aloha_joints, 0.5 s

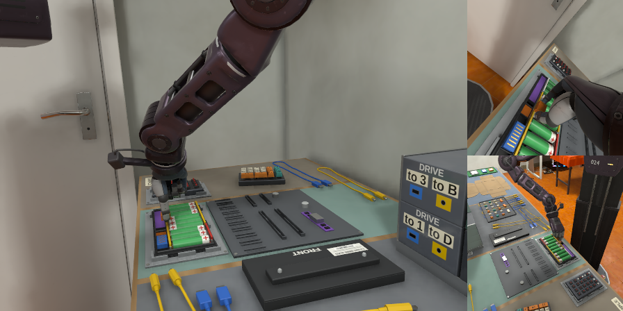R joints 53 58 -126 124 -20 -36 74, 247 -126 50, 1 0 -100, 60 80 1, 7, tips 13 25 104, 13 53 105, 6 38 53, -8 35 47, -18 36 43. Torso joints 811. Base. Camera -119 -626 290, 73 64 -22, 65 -76 -5
[0.918, 1.021, -2.195, 2.170, -0.353, -0.626, 1.293, 0.09, 0.013, 0.025, 0.104, 0.013, 0.053, 0.105, 0.006, 0.038, 0.053, -0.008, 0.035, 0.047, -0.018, 0.036, 0.043, 0.811, 0.000, 0.000, 0.000]

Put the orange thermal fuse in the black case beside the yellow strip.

[0.884, 1.004, -2.198, 2.152, -0.380, -0.616, 1.280, 0.00, 0.014, 0.039, 0.100, 0.015, 0.040, 0.101, 0.005, 0.037, 0.053, -0.009, 0.035, 0.047, -0.018, 0.036, 0.043, 0.811, 0.000, 0.000, 0.000]
